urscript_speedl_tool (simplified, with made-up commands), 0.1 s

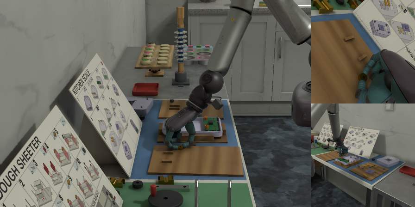R 60 637 1389, -1 100 0, -94 -1 -34, 5, tips 18 32 106, 18 60 107, 7 44 70, -10 40 62, -21 39 56. Base. Camera 641, -1 33 94, 100 2 0

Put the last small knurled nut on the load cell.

speedl(in_tool([-0.002, 0.003, -0.031, 0.00, 0.00, 0.00]), a=5)
rq_move(253)
set_thumb([0.000, 0.000, 0.000])
set_index([0.000, 0.000, 0.000])
set_middle([0.000, 0.000, 0.000])
set_ring([0.001, -0.001, -0.015])
set_little([-0.002, 0.010, -0.012])
set_base([0.000, 0.000, 0.00])
